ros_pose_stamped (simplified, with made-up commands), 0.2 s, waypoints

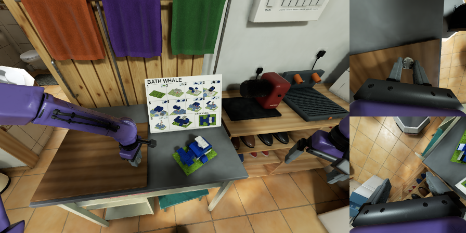R 350 -376 237, 0 0 -100, 50 86 0, 94. L 427 199 62, 0 0 -100, -99 17 0, 30. Base. Camera 131 6 634, 71 5 -70, 7 -100 0
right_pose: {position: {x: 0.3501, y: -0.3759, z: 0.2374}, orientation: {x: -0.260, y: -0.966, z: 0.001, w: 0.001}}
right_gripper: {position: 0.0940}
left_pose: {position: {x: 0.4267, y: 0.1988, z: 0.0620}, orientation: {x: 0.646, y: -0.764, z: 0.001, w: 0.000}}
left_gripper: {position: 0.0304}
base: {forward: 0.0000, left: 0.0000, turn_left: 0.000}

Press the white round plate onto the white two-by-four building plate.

right_pose: {position: {x: 0.3505, y: -0.3764, z: 0.2370}, orientation: {x: -0.260, y: -0.966, z: 0.001, w: 0.001}}
left_pose: {position: {x: 0.4438, y: 0.1508, z: 0.0916}, orientation: {x: 0.612, y: -0.791, z: 0.001, w: 0.001}}
left_gripper: {position: 0.0000}
base: {forward: 0.0001, left: 0.0000, turn_left: 0.000}
